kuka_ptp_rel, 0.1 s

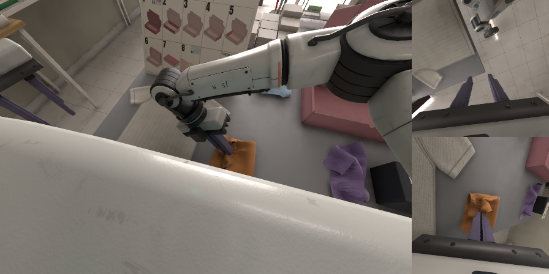R joints 95 -17 -112 82 -76 102 -82, 324 -2 834, -3 -57 -82, -4 -82 57, 2. L joints 119 108 -100 129 -85 110 -83, 251 450 942, -1 0 -100, -96 28 1, 46. Torso joints 314. Base. Head 15 62. Camera 132 17 1263, 45 12 -88, 26 -97 0

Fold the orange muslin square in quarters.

R: PTP_REL {A1 0.01, A2 -0.30, A3 0.14, A4 -0.51, A5 0.06, A6 0.19, A7 -0.20}
R: GRIP(26.3)
